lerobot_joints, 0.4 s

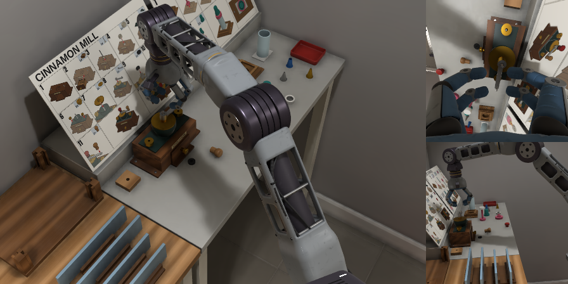R joints 23 38 61 -2 82 -33, 919 -265 178, -3 -2 -100, 98 18 -3, 31, tips 19 -23 131, 18 23 130, -18 23 130, -18 -23 130. Torso joints 314. Camera 252 534 1194, 36 -55 -75, -83 -55 1
{"j1.pos": 22.9, "j2.pos": 37.7, "j3.pos": 60.9, "j4.pos": -1.7, "j5.pos": 82.5, "j6.pos": -33.0, "grip.pos": 24, "thumb_x.pos": 18.8, "thumb_y.pos": -23.3, "thumb_z.pos": 131.0, "index_x.pos": 18.4, "index_y.pos": 23.5, "index_z.pos": 130.1, "middle_x.pos": -18.4, "middle_y.pos": 23.0, "middle_z.pos": 130.4, "ring_x.pos": -18.4, "ring_y.pos": -23.2, "ring_z.pos": 130.5, "t1.pos": 314.4}

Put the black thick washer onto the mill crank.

{"j1.pos": 23.6, "j2.pos": 32.2, "j3.pos": 73.3, "j4.pos": -1.7, "j5.pos": 78.5, "j6.pos": -60.6, "grip.pos": 24, "thumb_x.pos": 18.8, "thumb_y.pos": -24.0, "thumb_z.pos": 131.0, "index_x.pos": 18.4, "index_y.pos": 23.6, "index_z.pos": 130.0, "middle_x.pos": -18.4, "middle_y.pos": 22.4, "middle_z.pos": 129.6, "ring_x.pos": -18.4, "ring_y.pos": -23.4, "ring_z.pos": 130.1, "t1.pos": 314.4}
